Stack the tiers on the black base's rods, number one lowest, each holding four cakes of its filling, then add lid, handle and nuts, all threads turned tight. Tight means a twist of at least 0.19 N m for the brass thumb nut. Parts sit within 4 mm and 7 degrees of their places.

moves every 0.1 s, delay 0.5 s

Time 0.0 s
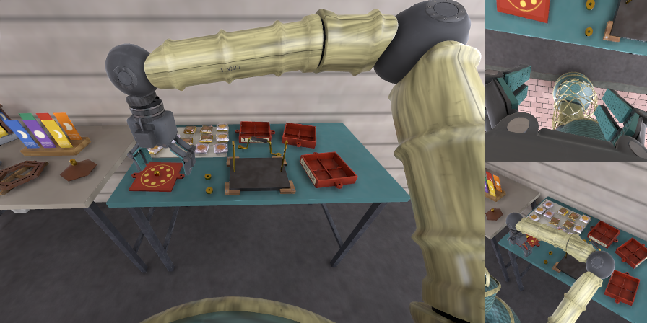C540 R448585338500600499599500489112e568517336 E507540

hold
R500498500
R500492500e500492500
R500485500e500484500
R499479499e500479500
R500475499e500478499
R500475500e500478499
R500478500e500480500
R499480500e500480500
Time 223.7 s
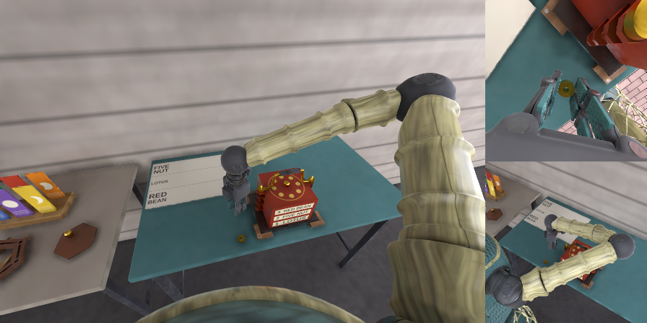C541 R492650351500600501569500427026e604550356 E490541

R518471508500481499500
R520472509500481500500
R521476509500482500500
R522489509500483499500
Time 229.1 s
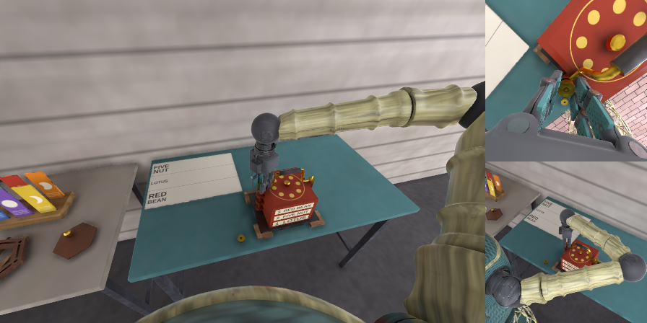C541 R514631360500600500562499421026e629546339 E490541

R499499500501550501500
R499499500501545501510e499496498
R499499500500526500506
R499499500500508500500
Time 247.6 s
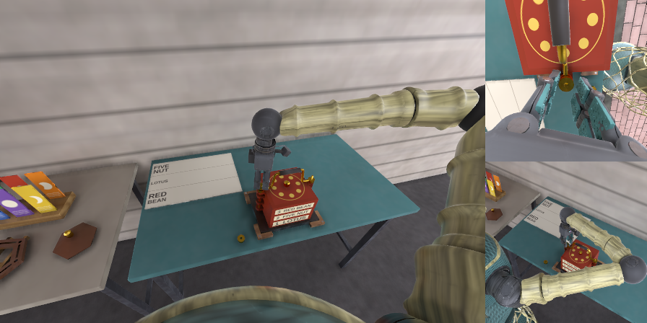C542 R514628360500600500498500400032e631549338 E490541

R500500500500448499500
R500500499500448499500e499507502
R499500500500449499500
R500500500500449500500
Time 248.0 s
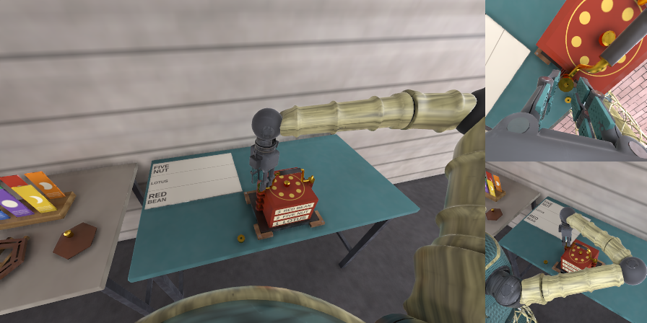C541 R514628360500600500569500427032e631551339 E490541

R500500499499448500505e500507501
R499500499500448499500
R499503500500454499500
R499509500500466500500
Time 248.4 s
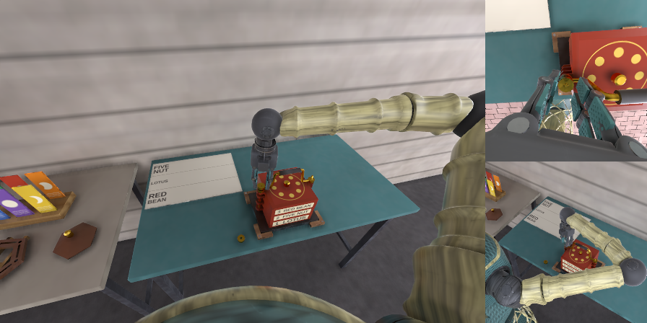C541 R514628360500600500600500497032e632554339 E490541

R500512500500480500500
R500508500500491500500
Re500505501
hold
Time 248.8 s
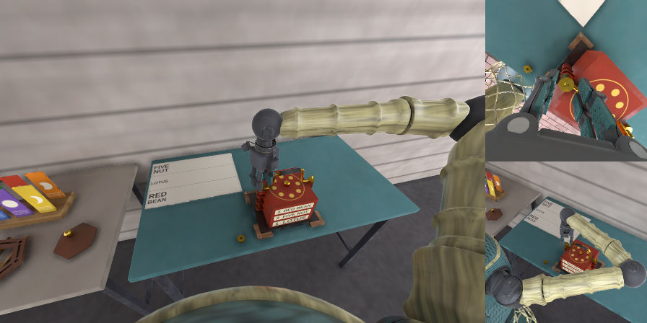C541 R514628360500600500573500569037e632556340 E490541

R500499500500501500464
R500500500
hold
hold
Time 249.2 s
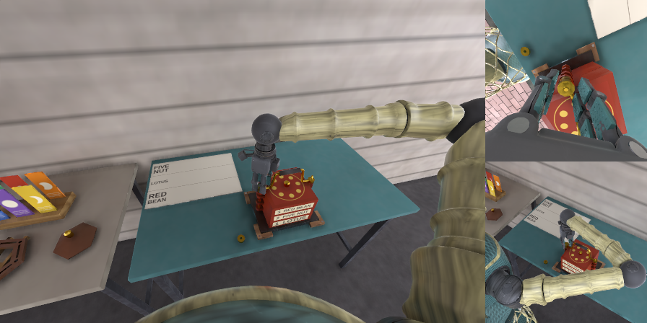C541 R514632360500600500544500590037e632558340 E490541

hold
hold
hold
hold
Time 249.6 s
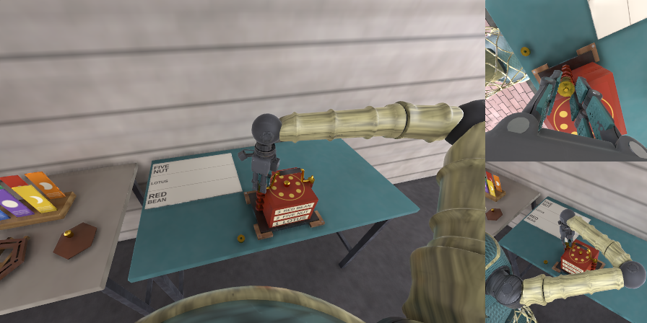C541 R514632360500600500545500589026e632559340 E490541

R500500500500521500500
R500500500500542500500
R500500500500549500500e498497500
R500500500500550500500
R500500500500550500500
R499500499501550500500e499496500
R499500499501550500500
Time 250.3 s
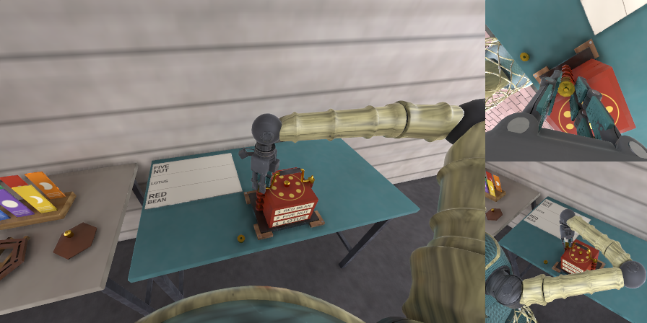C541 R514632360500600500563500578026e632559340 E490541

R500500500500549501500
R500500500500549501500
R500500500500550501500e500498499
R500500500500550500500
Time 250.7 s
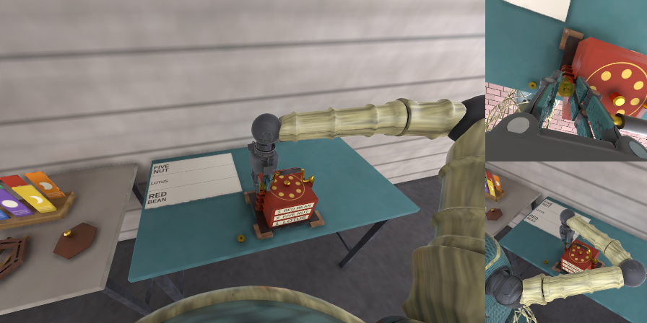C541 R514632360500600500599500513026e632556340 E490541

R499500500500550500500
R499500499501550500500e501496499
R499500499501550500500
R500500500500550501500
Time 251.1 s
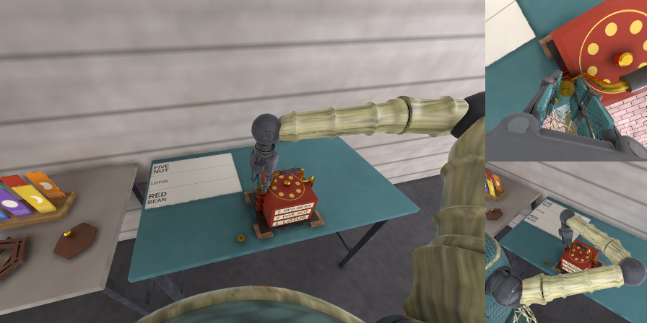C541 R514632360500600500581500442026e631554340 E490541

R500500500500550501500e501496498
R500500500500550500500
R499500500500550500500
R499500500500545500510e499497500
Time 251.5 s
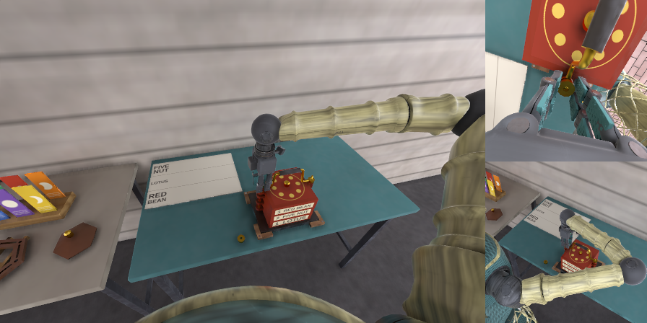C541 R514632360500600500519500402026e631552340 E490541

R499500500500526500506
R500500499500509500500
R500499499
R499497500500498500500
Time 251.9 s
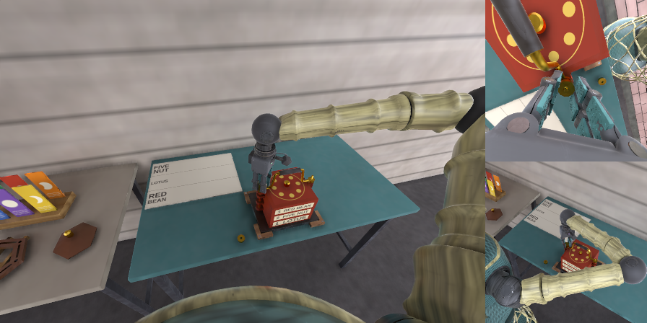C541 R514632360500600500446500416026e631550339 E490541

R499491500500490500500
R500487500500480500500
R500490500501466500500
R499496500500455500500e501505501
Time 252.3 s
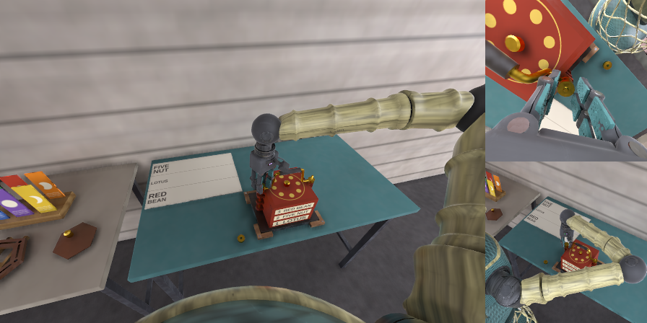C541 R514632360500600500421500438032e630549339 E490541

R499500500500450499500e500509503
R500501500500448499500
R500500499500448500500
R500499499500449500500e502507500
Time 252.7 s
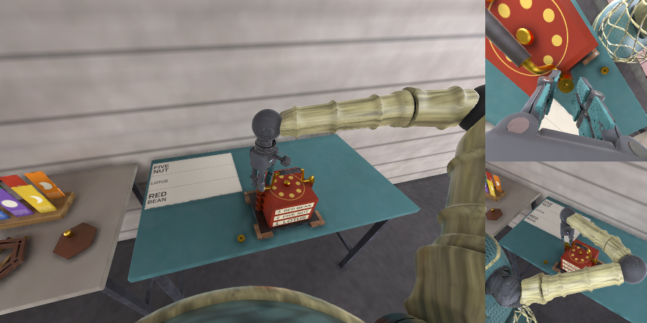C541 R514628360500600500437500423032e631548338 E490541

R500500500500449499500
R500501501500449499500
R499500500500448500500e501507501
R499499499500448500500
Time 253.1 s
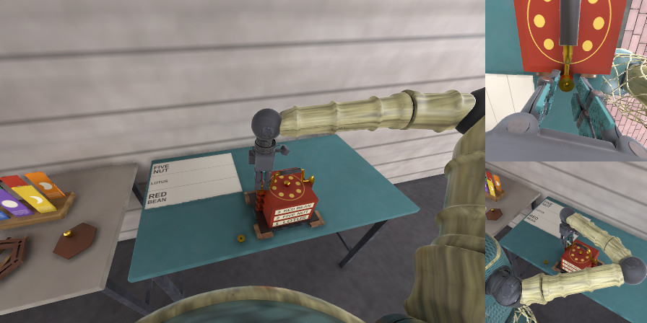C541 R514628360500600500508500400032e631551339 E490541

R500500499500449499500
R500500500500449499500e501506501
R499500500500448499500
R500500500500448499500
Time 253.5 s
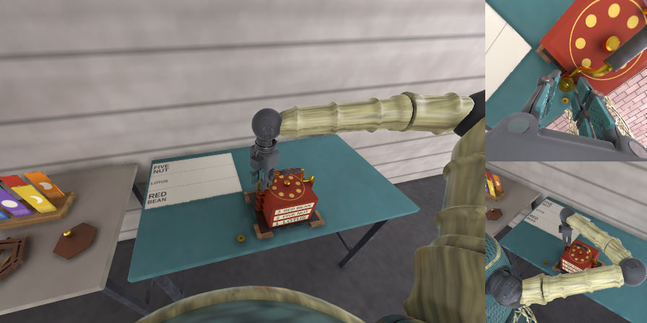C541 R514628360500600500576500434032e632553339 E490541

R499499500500449500505e500506501
R499500500499449500500
R500503500500454499500
R500510500500466499500
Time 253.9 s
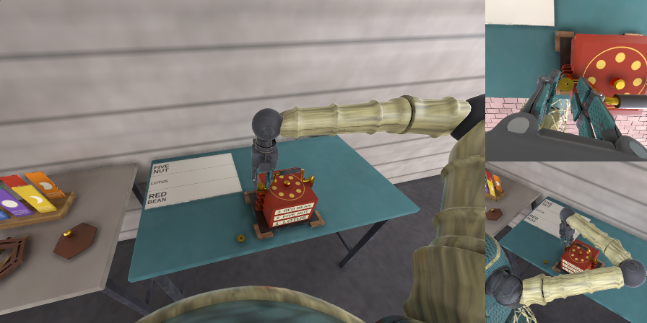C541 R514628360500600500600500507032e632555339 E490541

R499513499500479500500e501510502
R499508500500491500500
hold
hold
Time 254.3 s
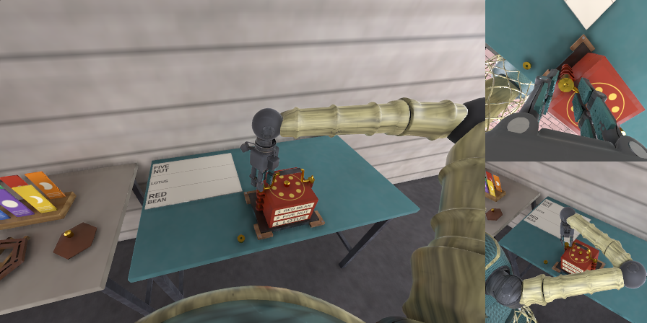C541 R514628360500600500567500575037e632558340 E490541

R499499499500500500463
hold
R500500500
hold
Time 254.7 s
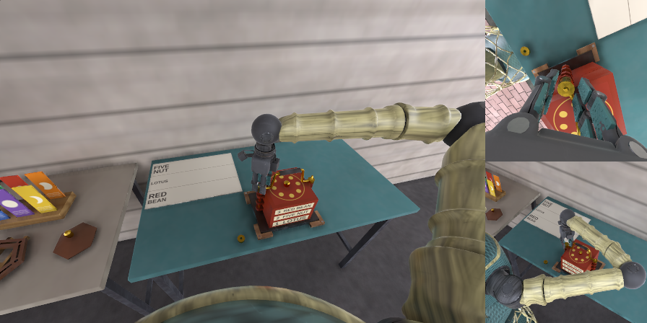C541 R514632360500600500544500590037e632561340 E490541

hold
hold
hold
hold
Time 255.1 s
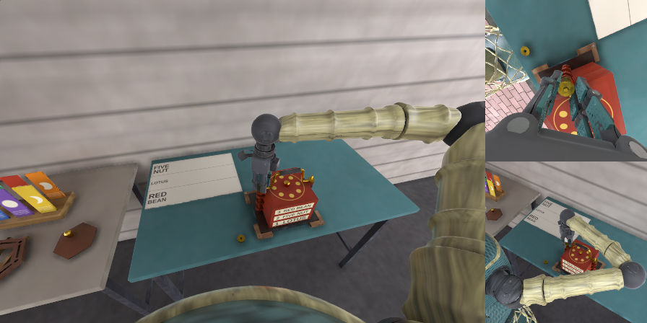C541 R514632360500600500544500590026e632560341 E490541

hold
R500501500
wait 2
R500501500500521500500
R500501500500542500500
R500501500500550501500e499498499
R500501500501550501500
R500501500501550500500e500499500
R500501500500550500500
R500501500500550501500
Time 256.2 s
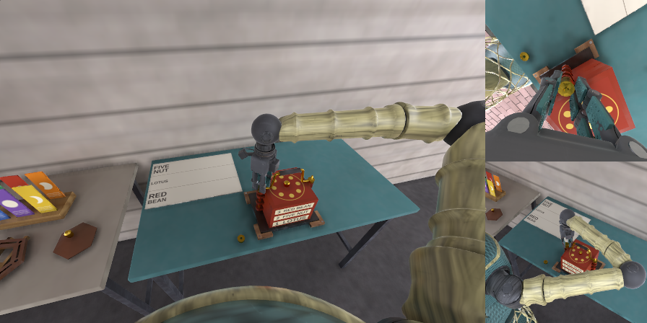C541 R514632360500600500563500578025e632560341 E490541

R500501500500550501500
R500501500500550501500e500498499
R500500500500549501500
R500500500500549501500
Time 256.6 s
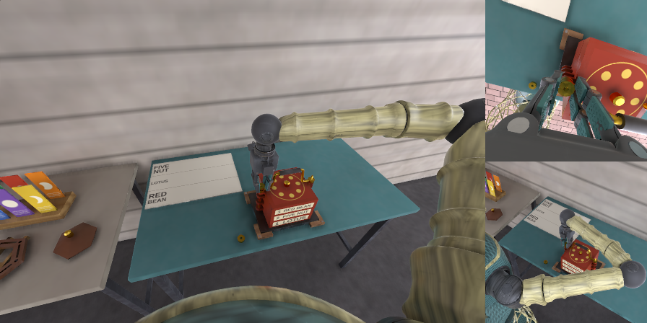C541 R514632360500600500599500513025e632559340 E490541

R500500500501550501500e499497499
R500500500501550500500
R500500500501550500500
R500500500501550501500e499498499
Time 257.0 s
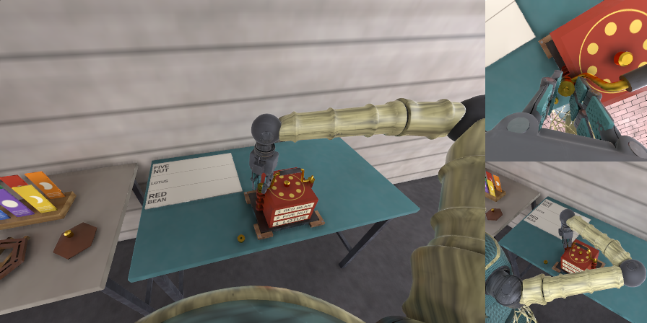C541 R514632360500600500581500442025e632556340 E490541

R500500500501550501500
R500500500501550500500
R500500500500550500500
R500500500500545500510e500497499
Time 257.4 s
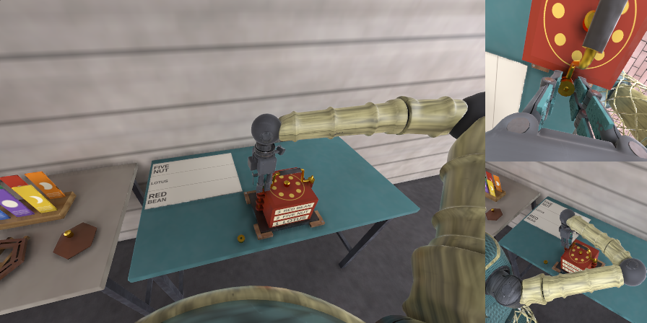C541 R514632360500600500519500402025e631555340 E490541

R500500500500527500506
hold
hold
R499498500501498500500
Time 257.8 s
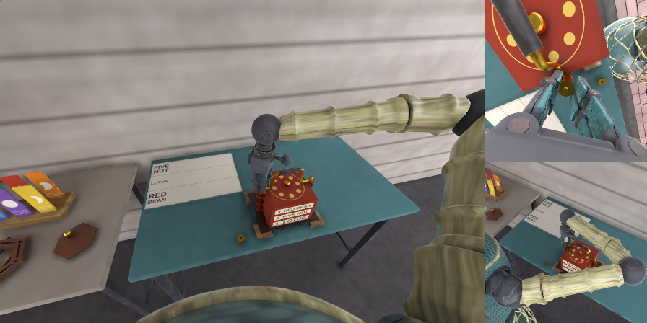C541 R514632360500600500446500416025e631552340 E490541

R499491500501491500500
R500486500500481500500
R500490499500466499500
R499497499500454499500e500506502
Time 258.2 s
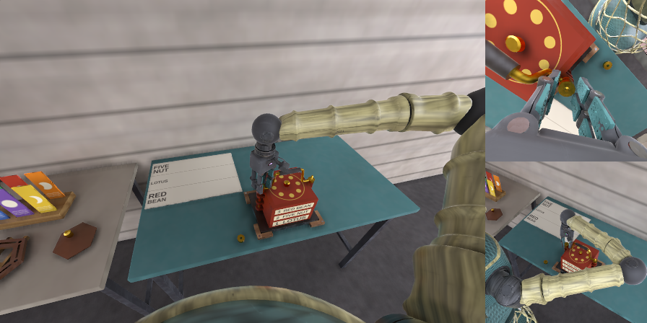C541 R514632360500600500421500438031e631551339 E490541

R499500500499449500500
R500501501499449500500
R500500500500449499500e502505501
R499500499500448499500
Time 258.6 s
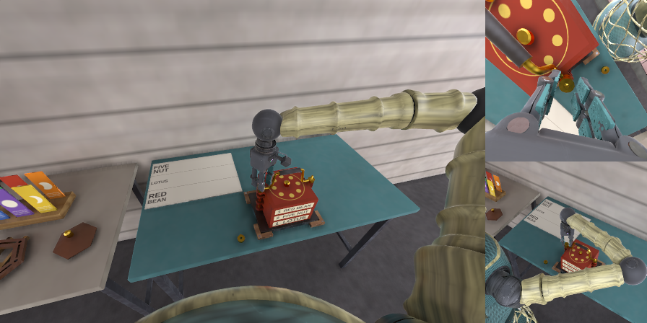C541 R514628360500600500436500423031e631550339 E490541

R499500499500448500500e500507501
R500499500500449500500
R500500500500449500500
R499500500500448499500e500507502
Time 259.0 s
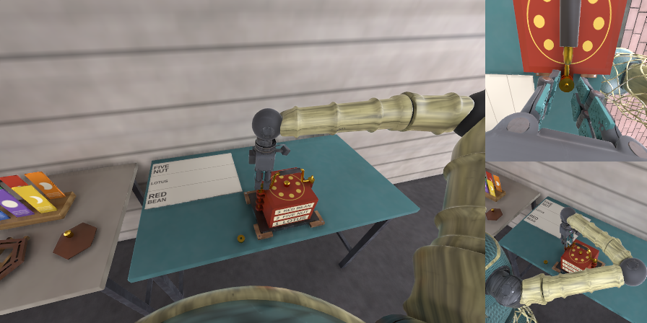C541 R514628360500600500507500400031e632552339 E490541

R499500500500448499500
R500500500500449500500
R500500500500449500500e502505500
R500500499500449499500
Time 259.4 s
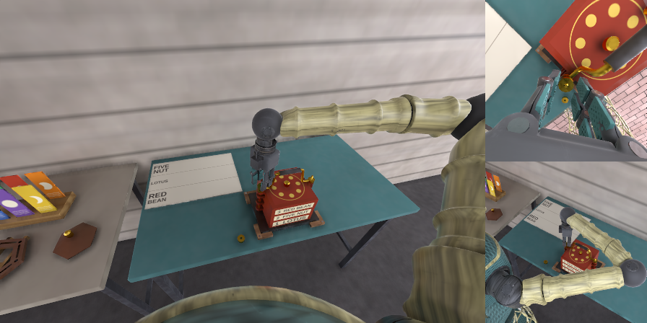C541 R514628360500600500575500434031e632555339 E490541

R499500500500448499505
R499499500500448500500e499506501
R499502500500454500500
R500510500500466500500
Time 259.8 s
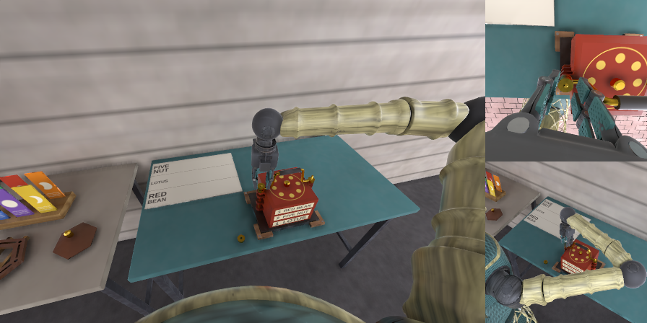C541 R514628360500600500600500507031e632557340 E490541

R500514500500479499500
hold
R499502499500498500500
R499499499500500500464
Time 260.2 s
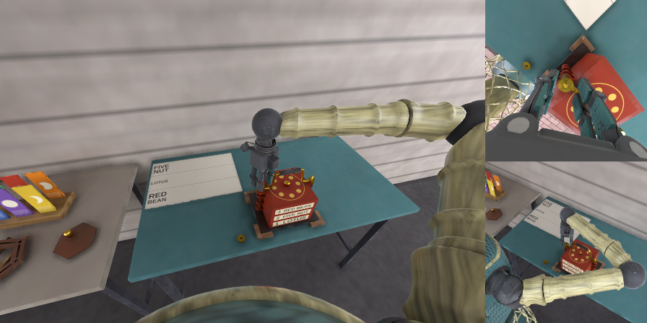C541 R514628360500600500566500575036e633559340 E490541

hold
R500500500
hold
hold
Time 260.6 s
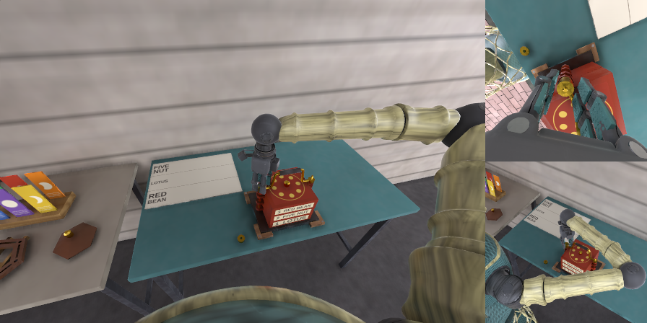C541 R514632360500600500545500590036e632561341 E490541

hold
hold
hold
hold
R500500500500521500500e501502500
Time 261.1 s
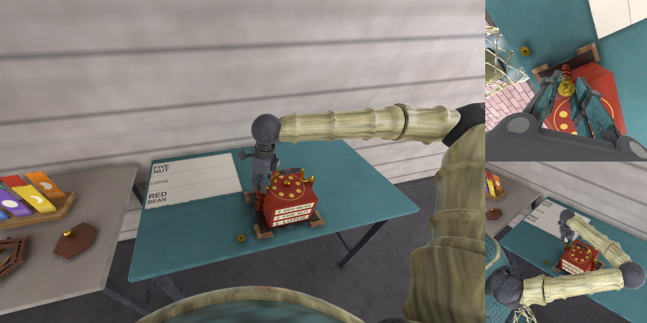C541 R514632360500600500545500589026e632561341 E490541

R500500500500542501500
R500500500501549501500
R500500500500550500500e499497500
R500500500500550500500
R500500500500550500500
R500500500500550500500e499497500
R500500500500550500500
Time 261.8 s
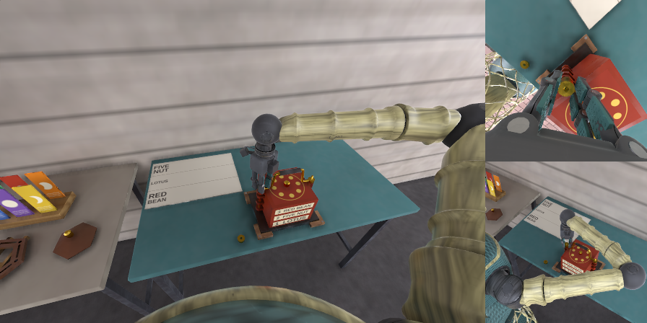C541 R514632360500600500576500565026e633562341 E490541

R500500500500550500500
R500500500500550501500e499497499
R500500500501549501500
R500500500501549500500
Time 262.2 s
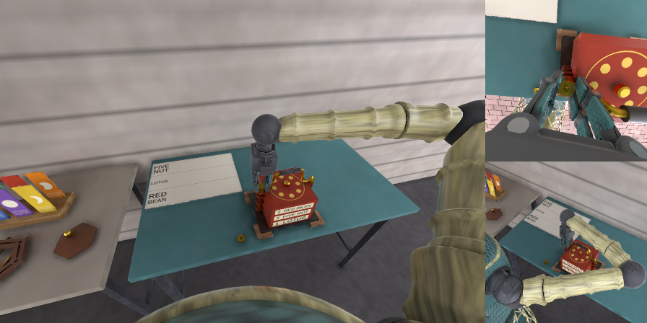C541 R514632360500600500600500494026e632559341 E490541

R500500500500550500500e499497500
R500500500500550501500
R500500500500550501500
R500500500500550500500e498496500
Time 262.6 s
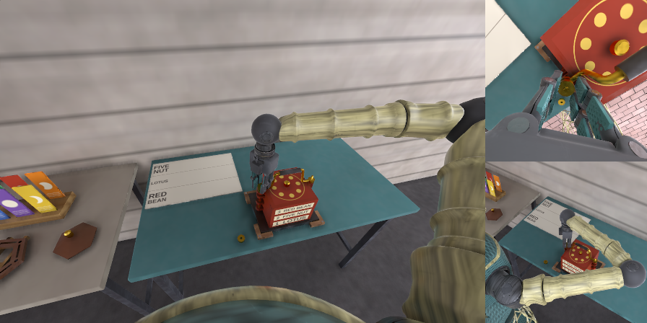C541 R514632360500600500569500427026e632558340 E490541

R500500500500550500500
R500499500501550500500e498498500
R500499500501545500500
R500499500500527500500
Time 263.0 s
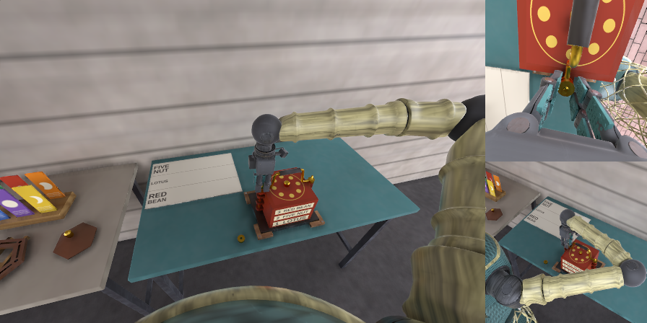C541 R514632360500600500500500400025e632556340 E490541

hold
hold
R500499500500500500510
R500499500500500500506
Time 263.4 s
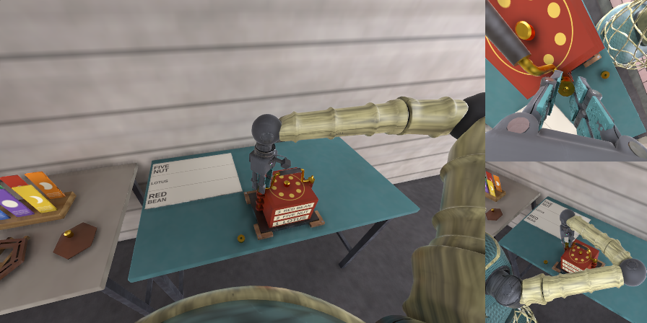C541 R514632360500600500432500427025e632555340 E490541

hold
R499500500
hold
hold
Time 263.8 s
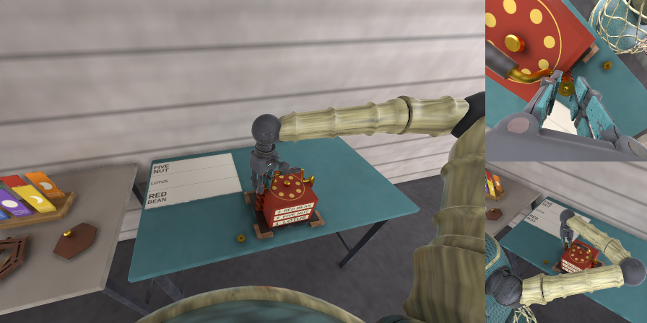C541 R514632360500600500422500438025e631554340 E490541

R500499500500499500500
R500492500500492500500
R500485500500486500500
R499483499500489500500
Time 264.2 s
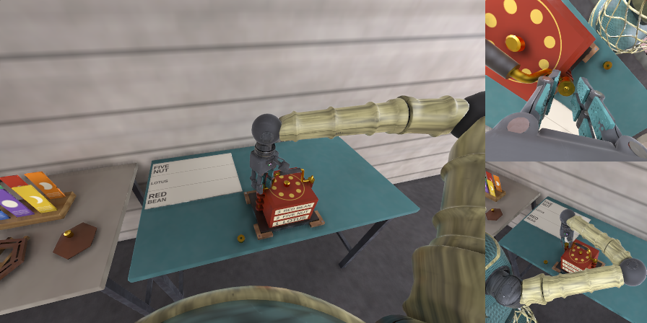C541 R514632360500600500422500438032e631554340 E490541

R498484497500495500500
R492482488500493499500
R486483478500489499507
R480498470500485500500
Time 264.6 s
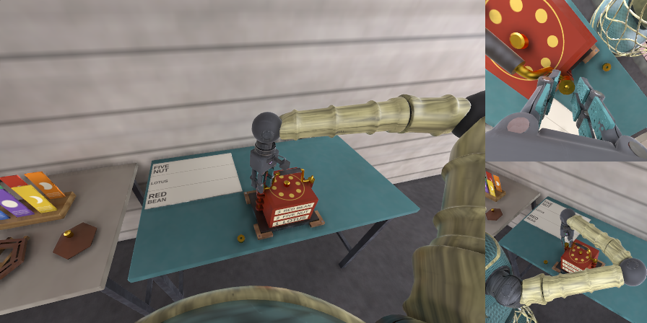C541 R514630360500600500427500432032e631553339 E490541

R478517465500483500512e481505516
R479530467500483500500
R481536470499482500500
R483539473499482500500
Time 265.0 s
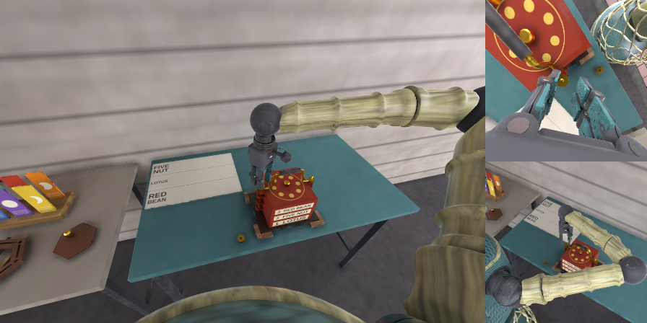C542 R512622357500600500436500423032e631550339 E490541

R485541476500483500500e478521519
R487544481500483501500
R490546484500482501500
R493544489500484500500
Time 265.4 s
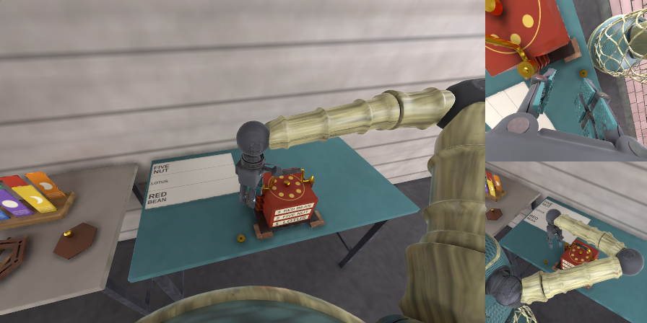C541 R503630343500600500458501409045e623550345 E490541

R495541492500486500500e488525511
R497531496500491501500e494522506
R500519499e499513502
R500508500500500500500e500506501
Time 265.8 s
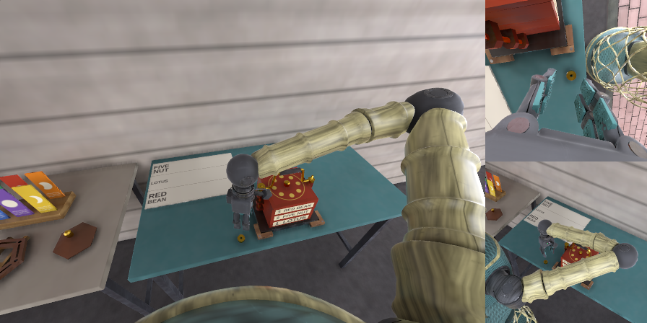C541 R497649333500600500484500401045e612558353 E490541

hold
hold
hold
R501506499500500500494
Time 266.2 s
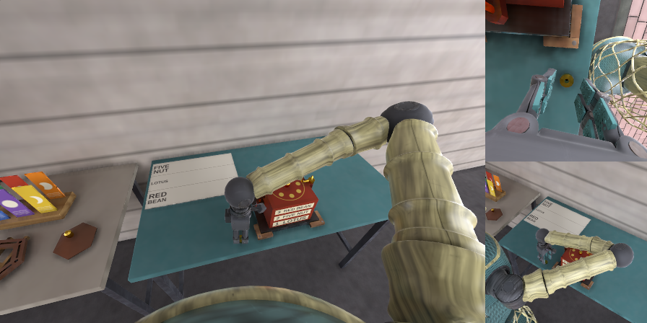C541 R495665330500600500501500400045e606568358 E490541

R501513499
R501515500
R500513500
R500507499
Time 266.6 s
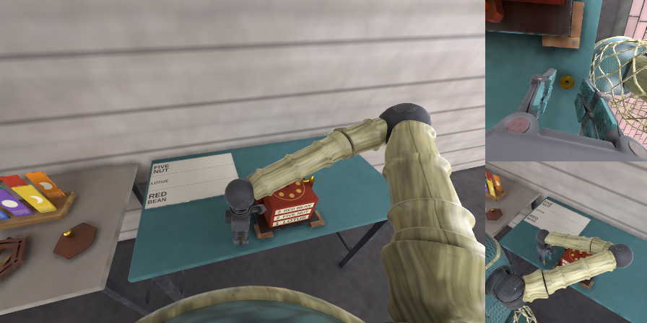C541 R495666330500600500501500400045e606570358 E490541

hold
hold
R499500500500500500462
hold
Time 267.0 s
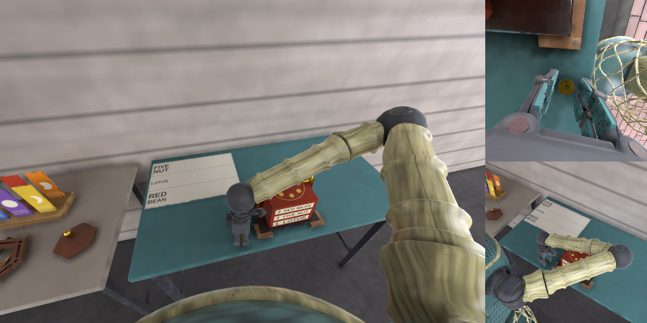C541 R496671330500600500501500400039e606572359 E490541

hold
hold
hold
hold
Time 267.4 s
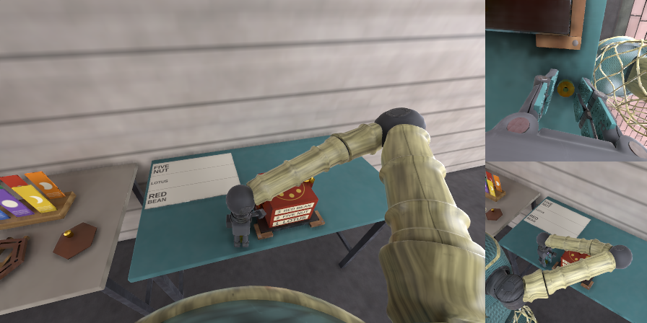C541 R496673330500600500501500400038e605573359 E490541

R500493500
R500484500
R501471501500497500500e507483495
R502459502500494500500e512476492
R506452505500490500500e515471487
R508451509500486499500e519471486
